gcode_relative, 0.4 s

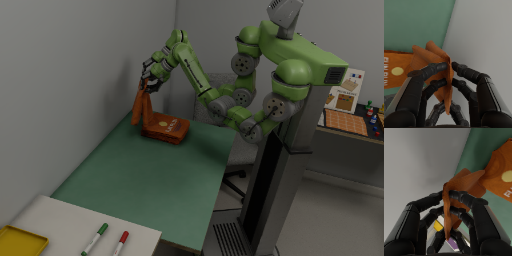R 519 -384 335, 62 8 -78, -78 9 -61, 2, tips 17 -10 145, 18 8 144, -18 8 144, -18 -10 145. L 534 -264 334, 58 -22 -78, 79 -9 61, 3, tips 19 12 145, 18 -8 143, -18 -8 144, -18 10 145. Base. Camera 657 1083 1001, -23 -81 -54, -97 20 10

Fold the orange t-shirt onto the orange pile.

T1 G91 G1 X-2.9 Y-33.0 Z0.2 A0.0 B-0.8 C-6.8 S0.0
T2 G91 G1 X11.1 Y-34.9 Z0.1 A0.1 B-0.9 C-6.7 S0.0
